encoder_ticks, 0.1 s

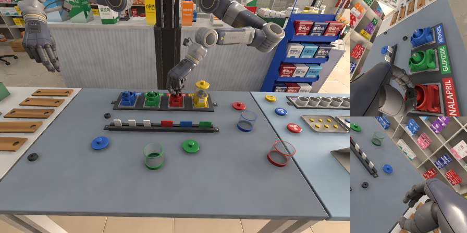R joints 98 97 -90 107 105 -52 -14, 415 -387 202, 0 0 -100, 94 33 0, 27, tips 15 26 125, 24 68 126, 6 67 125, -10 40 66, -21 39 60. L joints 54 65 -103 120 58 -56 7, 356 51 74, 0 1 -100, -45 89 1, 16, tips 15 -31 123, 24 -63 125, 7 -63 124, -10 -41 58, -22 -41 53. Torso joints 565. Base. Camera 982 36 445, -77 1 -64, 0 100 2
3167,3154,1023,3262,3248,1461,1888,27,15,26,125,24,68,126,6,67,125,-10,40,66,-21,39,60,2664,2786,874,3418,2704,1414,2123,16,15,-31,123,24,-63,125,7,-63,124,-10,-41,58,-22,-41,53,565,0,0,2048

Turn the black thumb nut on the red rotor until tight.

3167,3153,1021,3263,3246,1463,1888,27,15,26,125,24,69,126,6,68,126,-10,40,66,-21,39,59,2628,2840,893,3321,2986,1437,1742,2,16,-49,118,22,-55,122,6,-54,121,-10,-41,58,-21,-41,52,567,0,0,2048
